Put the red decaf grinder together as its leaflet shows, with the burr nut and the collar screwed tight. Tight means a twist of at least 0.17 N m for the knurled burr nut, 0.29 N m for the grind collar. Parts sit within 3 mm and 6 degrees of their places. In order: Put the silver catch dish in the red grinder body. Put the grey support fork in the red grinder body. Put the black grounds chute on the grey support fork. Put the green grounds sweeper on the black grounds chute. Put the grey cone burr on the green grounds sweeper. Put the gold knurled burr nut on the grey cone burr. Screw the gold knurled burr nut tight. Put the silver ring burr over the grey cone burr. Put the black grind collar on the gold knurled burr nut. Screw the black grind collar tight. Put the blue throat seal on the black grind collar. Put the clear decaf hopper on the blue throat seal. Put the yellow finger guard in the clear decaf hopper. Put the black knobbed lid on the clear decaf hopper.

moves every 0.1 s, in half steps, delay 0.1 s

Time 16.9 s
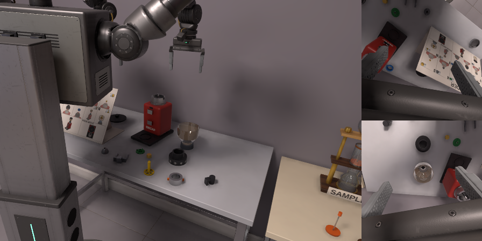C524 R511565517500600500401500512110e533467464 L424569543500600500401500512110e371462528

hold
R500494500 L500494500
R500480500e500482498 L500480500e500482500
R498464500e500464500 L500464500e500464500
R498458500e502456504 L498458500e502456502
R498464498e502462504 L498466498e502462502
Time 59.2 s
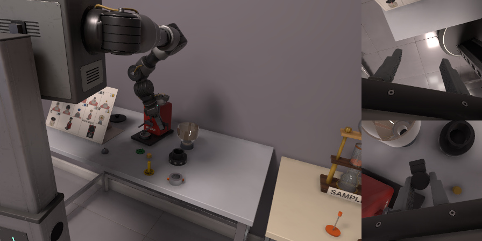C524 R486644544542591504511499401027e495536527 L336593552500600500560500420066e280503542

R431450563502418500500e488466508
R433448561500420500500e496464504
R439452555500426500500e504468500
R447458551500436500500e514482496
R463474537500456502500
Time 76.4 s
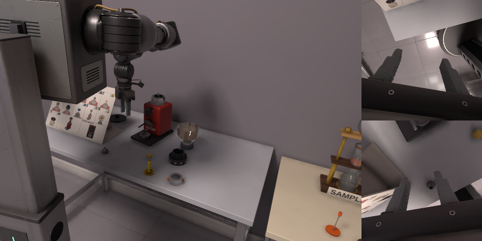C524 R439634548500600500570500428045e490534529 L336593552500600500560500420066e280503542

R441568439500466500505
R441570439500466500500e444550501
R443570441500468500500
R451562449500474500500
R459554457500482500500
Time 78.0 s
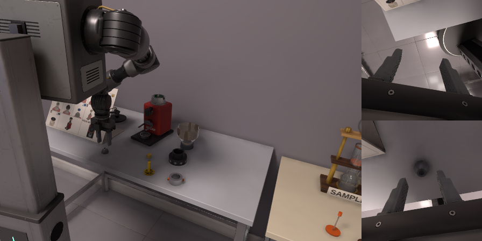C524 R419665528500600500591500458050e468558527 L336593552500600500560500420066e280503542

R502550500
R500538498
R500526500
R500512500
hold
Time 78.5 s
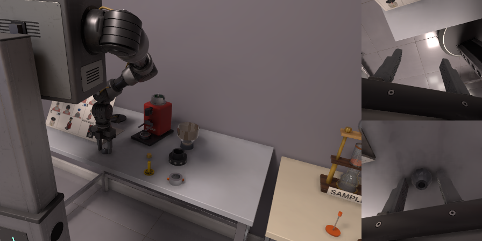C524 R419676528500600500590500457050e466566524 L336593552500600500560500420066e280503542

R500500500
hold
R500500500500500500460
R500500500500500500460
R500500500500500500460
R500500500500500500460
R500500498500500500464
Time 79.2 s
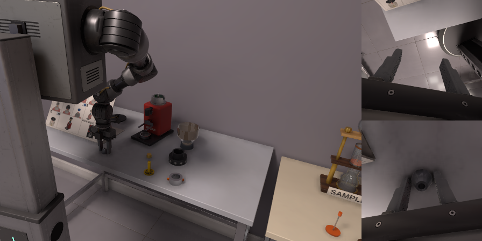C524 R419676528499600500590501457035e466567524 L336593552500600500560500420066e280503542

hold
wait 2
R500488500
R502476502
R512458510
R524444520
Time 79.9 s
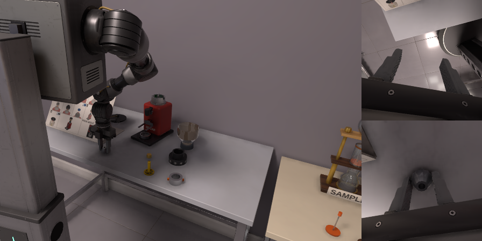C524 R419674528499600500590501457035e467565524 L336593552500600500560500420066e280503542

R539430531500506500500
R549422541500510500500
R555418545500514500500
R555416547498518500500
R555420549498520498500
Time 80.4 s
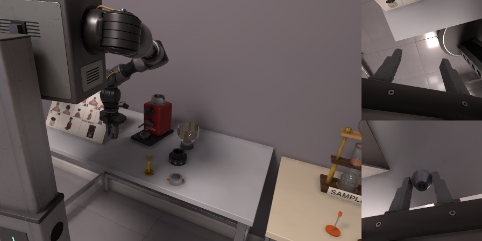C524 R429656536499600501587501451035e479552528 L336593552500600500560500420066e280503542

R553424553500520498500
R553424559500518500500
R553426561500518500500
R555430563500518500500
R555430565500520500500
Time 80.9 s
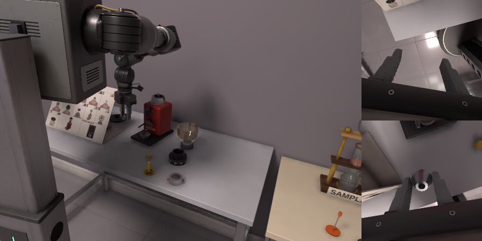C524 R443636550500600500578500437035e491536529 L336593552500600500560500420066e280503542

R559432565500520500500
R559436563500520500500e516450500
R565440563500518498500
R569444565500518498500
R573454565500518500500
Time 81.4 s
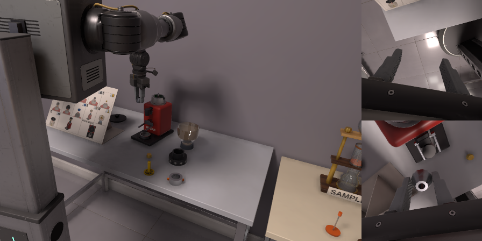C524 R458619567500600500566500425035e497523528 L336593552500600500560500420066e280503543

R573462567500516500500
R567474561
R557484553
R541494537
R524502524
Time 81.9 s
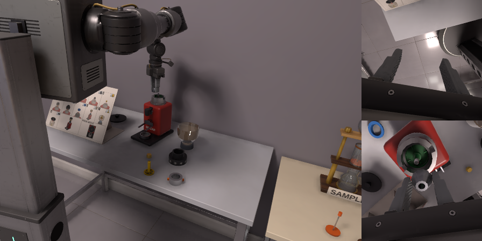C524 R476610583500600499558500418035e494519529 L336593552500600500560500420066e280503543

R510504510
hold
hold
hold
hold
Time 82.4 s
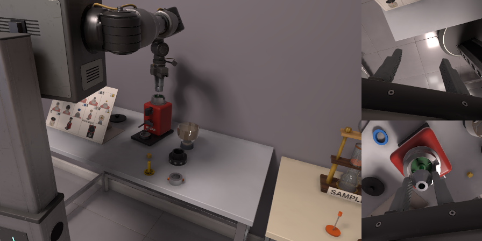C524 R479611586500600500558500418035e492520529 L336593552500600500560500420066e280503543

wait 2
R500502500
R500506500
R500510500502500502500
R500512500
R500512500
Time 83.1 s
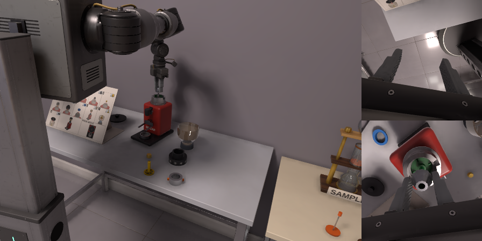C524 R479612586500600500558500418035e492521529 L336593552500600500560500420066e280503543

R500512500
R500510500
R500512500
R500512498
R500512498
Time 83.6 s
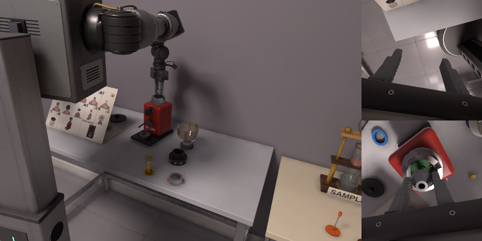C524 R479615586499600501558501418035e492524529 L336593552500600500560500420066e280503543

R500510500
R500510500
R500510500
R500512500
R500512500
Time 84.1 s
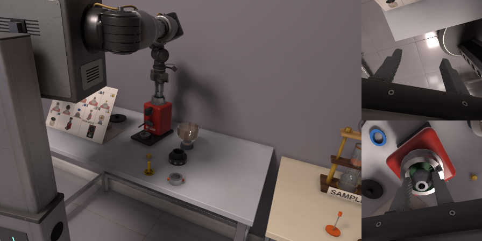C524 R479618586499600500558501418035e491526530 L336593552500600500560500420066e280503543

R500512500
R500500500
hold
hold
hold
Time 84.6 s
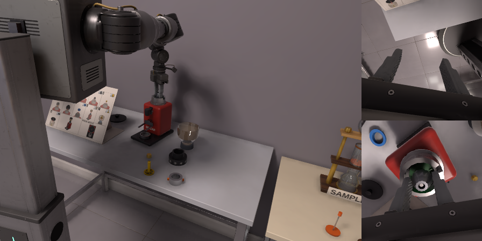C524 R479619586499600501558501418035e491527529 L336593552500600500560500420066e280503543

hold
hold
hold
R500504502
R500508500
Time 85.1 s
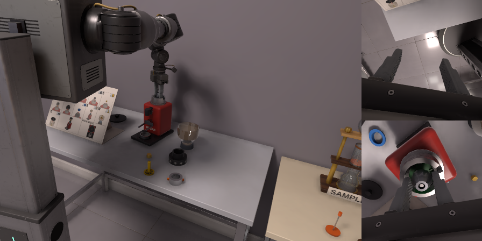C524 R479620586499600500558501418035e491527530 L336593552500600500560500420066e280503543

R500512500
R500510500
R500510500
R500510500
hold
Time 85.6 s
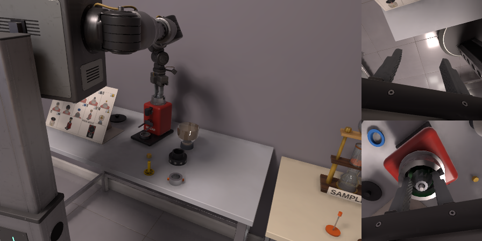C524 R479622586499600500558501418035e491528530 L336593552500600500560500420066e280503543

hold
R500500500
hold
R500500500500500500510
R500500500500500500503
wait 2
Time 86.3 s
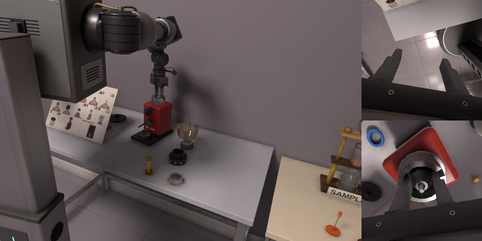C524 R479623586499600500558501418036e490529530 L336593552500600500560500420066e280503543

hold
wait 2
R500490500
R500478500
R500456498
R498436494
